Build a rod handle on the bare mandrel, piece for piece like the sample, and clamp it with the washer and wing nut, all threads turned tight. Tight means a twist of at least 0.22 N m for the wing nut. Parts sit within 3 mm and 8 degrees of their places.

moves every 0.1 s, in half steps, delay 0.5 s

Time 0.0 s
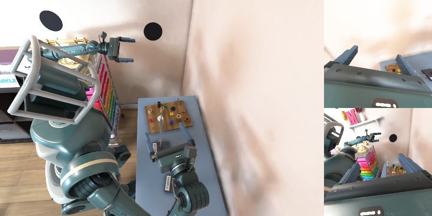C551 R503623329466508594594500534110e500688259 L464628456600507499496540408110e336636450

hold
R500498500 L500498500
R500490500e500490500 L500490500e500490500
R500478500e500478500 L500478500e500478500
R500468500e500468500 L500470500e500466500
R500460500e500460500 L500462500e500462500
R500452500e503454499 L500452500e500458500
R500452500e503452499 L500450500e502456501
R500456500e501456498 L500454500e500456500
R500458500e500458500 L500458500e500458500
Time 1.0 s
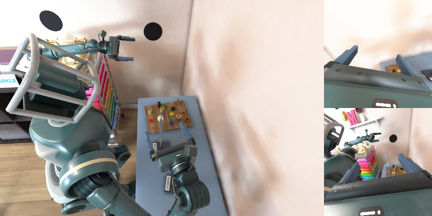C551 R503620329466508594594500534110e500685259 L464625456600507499496540408110e336634450

R500456500e502456501 L500456500e500458500
R500460500e500460500 L500460500e500458500
R500460500e500460500 L500460500e500460500
R500462500e500462500 L500462500e500462500
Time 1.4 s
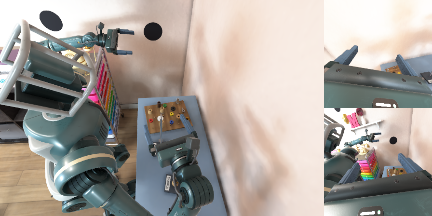C551 R503609329466508594594500534110e501673258 L464614456600507499496540408110e336622450

R500464500e498464499 L500464500e500462500
R500462500e500462500 L500462500e500462500
R500462500e500462500 L500462500e500462500
R500462500e500462500 L500462500e500462500
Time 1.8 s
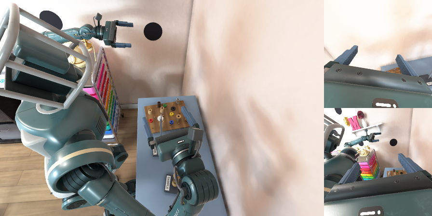C551 R503600329466508594594500534110e501666258 L464606456600507499496540408110e336615450

R500462500e499462502 L500464500e500462500
R500460500e500460500 L500460500e500460500
R500462500e500462500 L500460500e500460500
R500462500e500462500 L500462500e500462500
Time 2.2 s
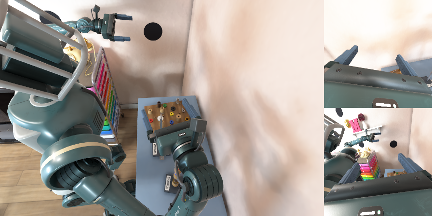C551 R503591329466508594594500534110e501655258 L464596456600507499496540408110e336605450

R500462500e500462500 L500462500e500462500
R500462500e500462500 L500462500e500462500
R500462500e500462500 L500464500e500462500
R500466500e497466501 L500468500e500462500
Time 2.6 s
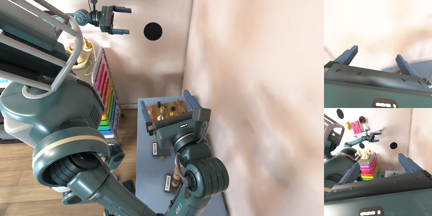C551 R503582329466508594594500534110e501646259 L464587456600507499496540408110e336596450

R500476500e492474502 L500474500e498466499
R500488500e495486501 L500486500e500480500
hold
hold
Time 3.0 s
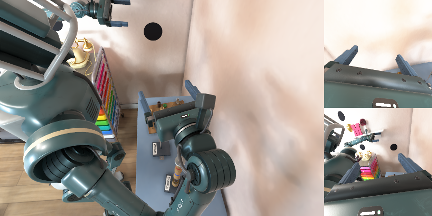C551 R503573329466508594594500534110e501638259 L464579456600507499496540408110e336588450

hold
L500498500
R500498500
B500500498
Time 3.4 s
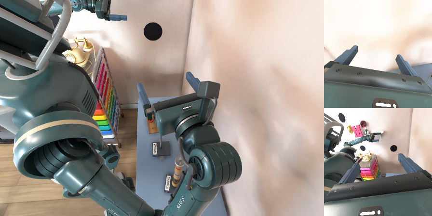C551 R503569329467508594594500534110e500634259 L464574456600507499496540409110e336583449

B499499490
B498498477
B498497463
B497497451
B496496441
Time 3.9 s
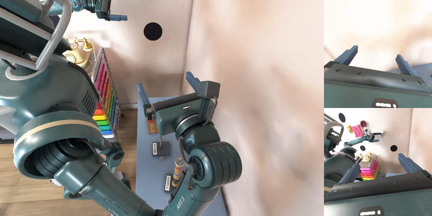C551 R503569328467508594594500534110e500634259 L464574455600507498496540408110e336583450

B495496434
B495495429
B495495427
B495495428
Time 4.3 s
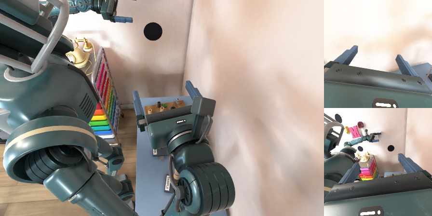C551 R501569319475508596597500526110e494634252 L474574449599507490488540409110e343583453

B495496432
B495496437
B496496445
B497497457
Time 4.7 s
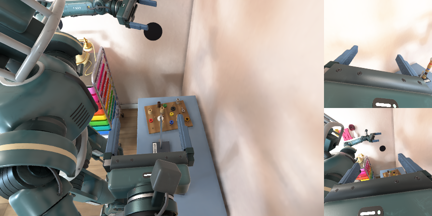C551 R494569297495508600600500505110e474634234 L494574430595507470470540414110e366583461

B498498469
B499499482
hold
hold
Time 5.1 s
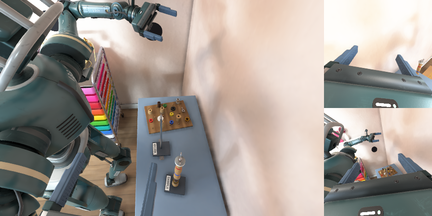C551 R482569278516508598599500484110e449634219 L509574408587507451453540422110e391583464

B500500500
L501502498
L501504491502502501500
L502508480506506501500
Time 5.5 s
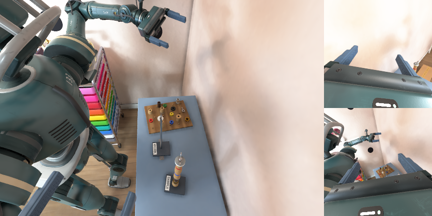C551 R476569271524508597597500476110e435634214 L514574398583507444446540426110e403583464

L505512471508510502500
L506518462510512503500
L505524455511516504500
L503528446511518504500
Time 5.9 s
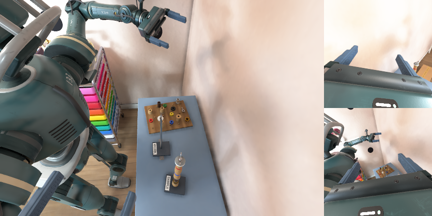C551 R476569271524508597597500476110e435634214 L514575397582507444446540426110e404583464

L502530441512520503500
L500534436514522504500e565514503
L500534436512524503500e568524502
L498536436510522503500e568540498
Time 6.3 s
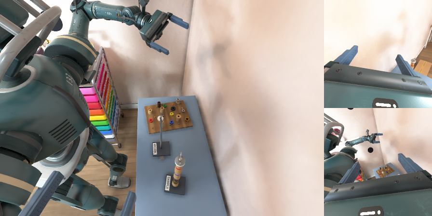C551 R476569271524508597597500476110e435634214 L515578391577513438440544433110e409582465

L496534440506522501500
L496534447504520500500e562558489
L499534453502516501500e557574485
L501532462499512502500e551586479
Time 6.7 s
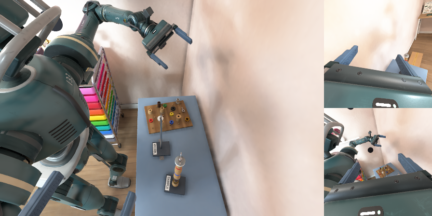C551 R476569271524508597597500476110e435634214 L515585377566521428429548449110e422585466

L507532476495506501500e533598475
L512534491492500502500e518602469
L518540506492494507500e504604465
L522544522491488508500e486606460
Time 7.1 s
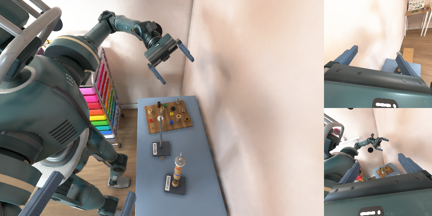C551 R476569271524508597597500476110e436634214 L515593365554525420422550463110e437596465

L525552537490480510500e469606454
L525564553489474515500e453600450
L523576569492470518500e439590449
L516590583494466522500e428580445
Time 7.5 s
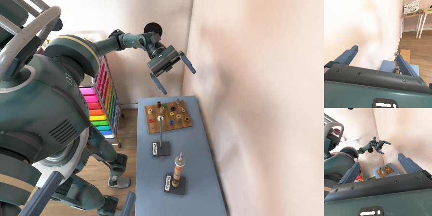C551 R476569271524508597597500476110e435634214 L517600360551522417419547464110e445617459

L504600593495464525500e419568444
L491610599496462530500e413556443
L477616604500462532500e410542443
L462616603502462533500e412530444
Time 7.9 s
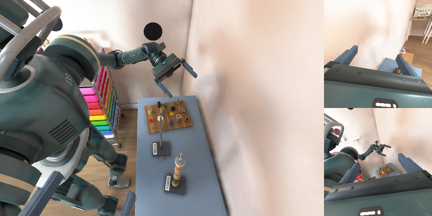C551 R476569271524508597597500476110e435634214 L523615372564522426424534445110e435645446

L447614599502462533500e413520447
L434606594503466534500e418510450
L428596585504470533500e428502453
L426584573504472530500e436496458
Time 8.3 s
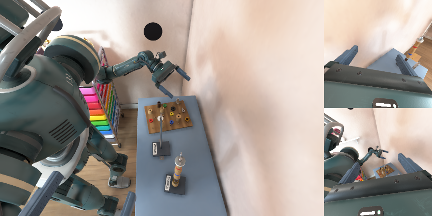C551 R476569271524508597597500476110e435634214 L522635391575533443435518426110e420656437

L427572562504476525500e445494463
L433558552503480523500e454492471
L444544541502484520500e466492478
L458530529504488514500e477494484
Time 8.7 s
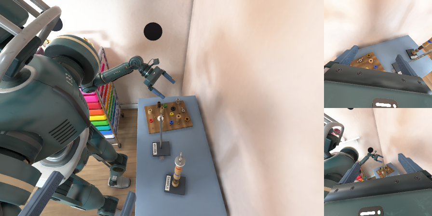C551 R476569271524508597597500476110e435634214 L510660414577553464455505411110e401660425

L475518515502492508500e485496489
L490506506e495498497
hold
hold
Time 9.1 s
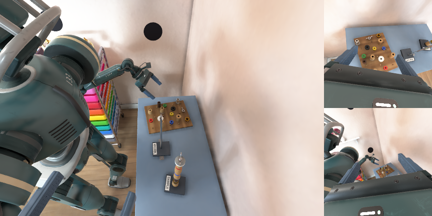C551 R476569271524508597597500476110e435634214 L493676428569569480472500404110e386659415

L501500498
hold
hold
L513510501500508500460
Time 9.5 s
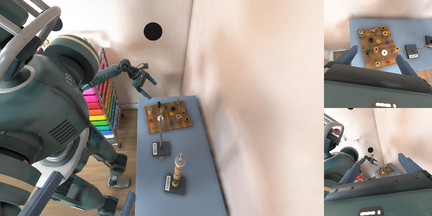C551 R476569271524508597597500476110e435634214 L490678430568572483475500403110e384658414

L528522500500518500460
L542532499500528500460
L550538501500532500460
L553540501500534500460
L553542501500536500462
L551542500500534500500
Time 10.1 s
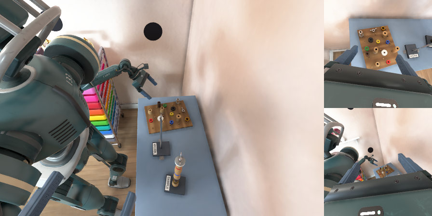C551 R476569271524508597597500476110e435634214 L492680430567572480471500404101e387658417

L550540501498534499500e578500529
L548540500498536499500e584498523
L547540499500534500500e583494520
L541540501500532500500e581492517
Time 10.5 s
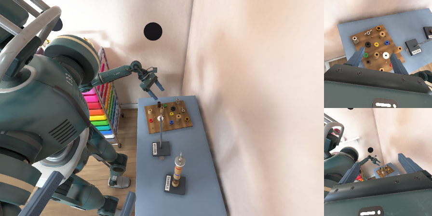C551 R476569271524508597597500476110e435634214 L503688430560572464448500414065e401658428

L532540500500530500500
L524542502502518501500
L517542503
L509530501500500500500
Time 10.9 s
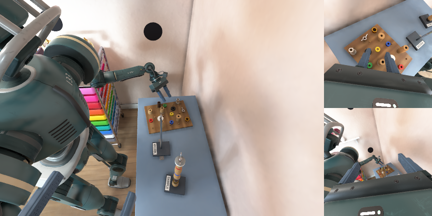C551 R476569271524508597597500476110e435634214 L514698430548571448427500432041e419658434

L503516499
hold
hold
hold
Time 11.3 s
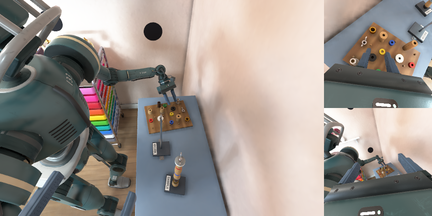C551 R476569271524508597597500476110e435634214 L521705430538571441416500445041e430656435

L503522502
L509544505
L506548501
L503540499
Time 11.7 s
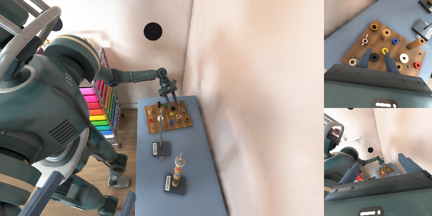C551 R476569271524508597597500476110e435634214 L522710430538571441416500445041e432657434

L500526500
L500512500
L500504500
hold
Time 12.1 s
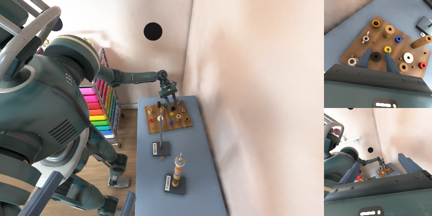C551 R476569271524508597597500476110e435634214 L523717431538571441416500445041e436657432

L499500502500500500460
hold
hold
hold
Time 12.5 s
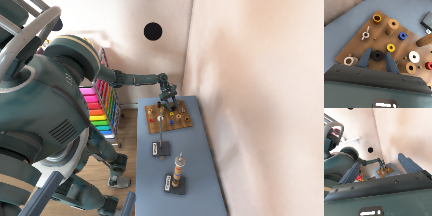C551 R476569271524508597597500476110e435634214 L523721431539571441416500445041e438657431

hold
hold
L501472498
L500442496e473500510
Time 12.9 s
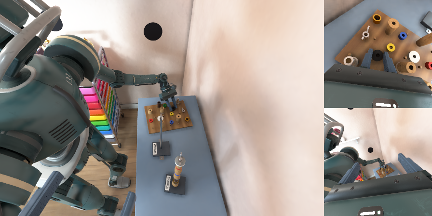C551 R476569271524508597597500476110e435634214 L523721431539571441416500445028e438657431

L494422483500502500500e463500511
L488412465500506500500e458500513
L482414448500508500500e460500509
L477420436498510499500
L477424429498510499500
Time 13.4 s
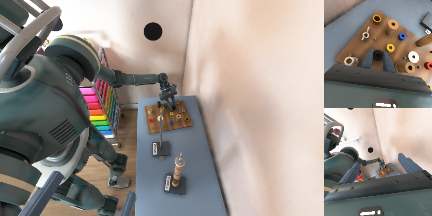C551 R476569271524508597597500476110e435634214 L523716431539571441416500445027e435657433

L477424429497510501500
L476422430497510501500
L476422430498512499500e495498501
L477422429498512499500e503500499
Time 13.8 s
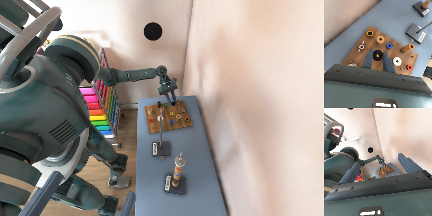C551 R476569271524508597597500476110e435634214 L520700424536572441415500448027e428657434

L477422429500510500500e511498502
L476424430500510500500e519498504
L476424430497510501500e526496503
L476422430497510501500e536494502
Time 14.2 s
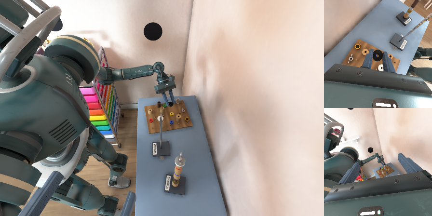C551 R476569271524508597597500476110e435634214 L514681406531571437411500455027e422656436

L476422430500512500500e546492501
L477424431500512500500
L478426434497510501500
L482442448497508501500
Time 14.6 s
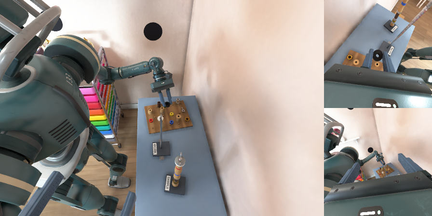C551 R476569271524508597597500476110e435634214 L509666392527572436408501462027e425656436

L488462465
L493478480498504499500
L497488489
hold
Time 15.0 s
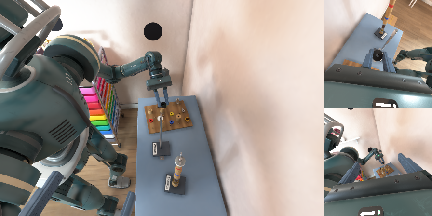C551 R476569271524508597597500476110e435634214 L502647375521572434405500470027e438653436

hold
L500500500
hold
hold
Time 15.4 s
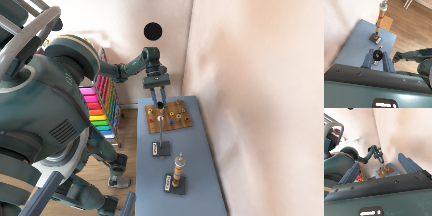C551 R476569271524508597597500476110e435634214 L500640369519571432404500473027e443652436

L502500489
L504500477
L506500469
L505502468
L503502474
L501502482
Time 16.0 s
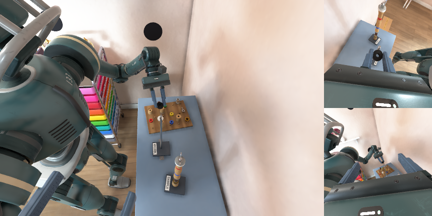C551 R476569271524508597597500476110e435634214 L500639367518571432403500474027e444652435

L502504489
L500508496
L500514500
L500516500e490510494
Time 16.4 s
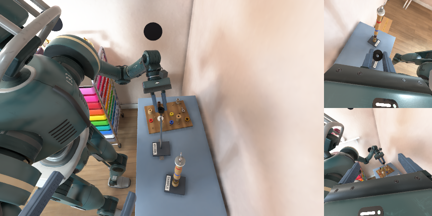C551 R476569271524508597597500476110e435634214 L501640361519571432403500474027e448653432

L500510500
hold
hold
hold
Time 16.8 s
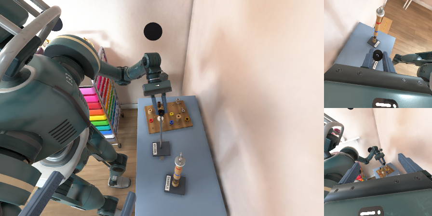C551 R476569271524508597597500476110e435634214 L501641359518571432403500474027e448653432

L502526501
L502554501
L501580503502500501500
L499594502
L499604502e442520489
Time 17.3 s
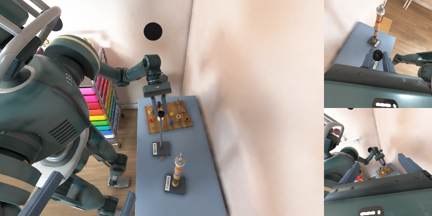C551 R476569271524508597597500476110e435634214 L501643359518571432403500474027e447655431

L499602502e446518485
L499600502e454512487
L499600502e461510487
L500600500e467512485
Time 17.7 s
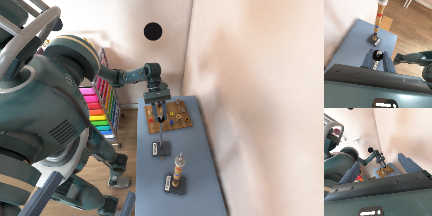C551 R476569271524508597597500476110e435634214 L501658359518571432403500474028e436658431

L498598499e475510483
L498598499e480510482
L497598501502500501500e487510479
L497598501e492512477
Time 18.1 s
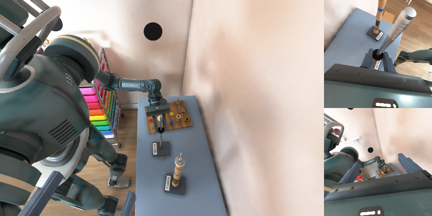C551 R476569271524508597597500476110e435634214 L501678359518571432403500474029e427661429

L497594501e497512477
L497572501
L496546502
L495528501
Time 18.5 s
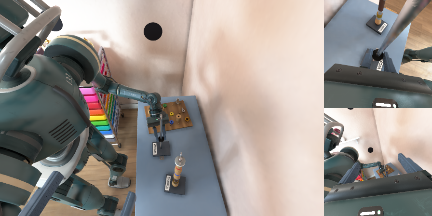C551 R476569271524508597597500476110e435634214 L502702359519571432403500474030e421664424

L496518500
hold
hold
hold
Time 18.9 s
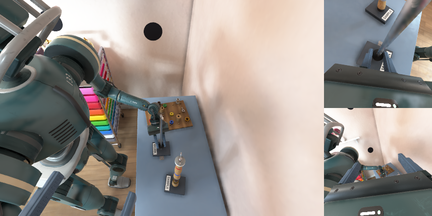C551 R476569271524508597597500476110e435634214 L502718359519571432404500473030e421666420

L496502502502502501510
hold
L497500501501500503500
hold
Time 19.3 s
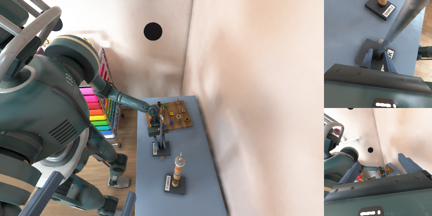C551 R476569271524508597597500476110e435634214 L502720359519571432404501473030e421666419

hold
L500498500
hold
hold
hold
